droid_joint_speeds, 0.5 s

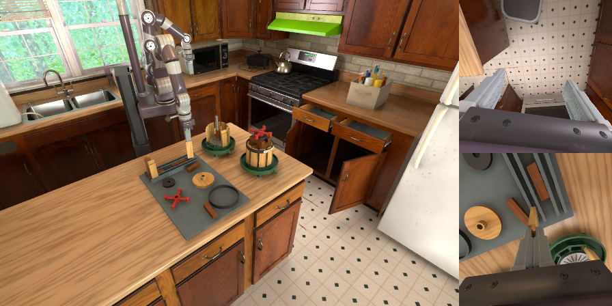R joints 81 14 31 112 -1 23 -81, 107 -501 1101, -1 -1 -100, -2 100 -1, 5. L joints 0 2 -8 134 0 51 -1, 319 186 1272, 1 0 -100, 1 100 0, 94. Torso joints 895. Base. Camera -99 -1649 1777, 30 77 -57, 92 -38 -3

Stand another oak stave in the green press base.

[-0.74, 0.05, -0.05, -0.10, -0.01, 0.09, 1.29, 1.00, 0.00, 0.00, 0.00, 0.00, 0.00, 0.00, 0.00, 0.00, 0.000, 0.000, 0.000, 0.000]
